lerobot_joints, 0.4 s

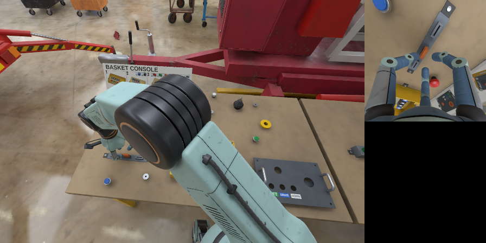R joints -58 46 82 -6 49 62, 300 502 73, 0 0 -100, 100 1 0, 33, tips 0 -25 147, 21 12 147, -21 13 146. Torso joints 310. Base. Camera 41 217 701, 57 5 -82, 10 -100 0
{"j1.pos": -58.3, "j2.pos": 46.5, "j3.pos": 82.0, "j4.pos": -5.7, "j5.pos": 49.2, "j6.pos": 61.6, "grip.pos": 23, "thumb_x.pos": 0.0, "thumb_y.pos": -24.7, "thumb_z.pos": 146.8, "index_x.pos": 20.8, "index_y.pos": 12.2, "index_z.pos": 146.7, "middle_x.pos": -21.3, "middle_y.pos": 12.6, "middle_z.pos": 146.3, "t1.pos": 309.5, "forward.pos": 0.0, "left.pos": 0.0, "turn_left.pos": 0.0}

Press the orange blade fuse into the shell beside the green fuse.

{"j1.pos": -58.1, "j2.pos": 48.0, "j3.pos": 82.1, "j4.pos": -5.8, "j5.pos": 47.5, "j6.pos": 61.6, "grip.pos": 23, "thumb_x.pos": 0.0, "thumb_y.pos": -24.7, "thumb_z.pos": 146.8, "index_x.pos": 21.1, "index_y.pos": 12.8, "index_z.pos": 146.2, "middle_x.pos": -21.4, "middle_y.pos": 12.6, "middle_z.pos": 146.3, "t1.pos": 309.5, "forward.pos": -0.1, "left.pos": 0.1, "turn_left.pos": 0.0}
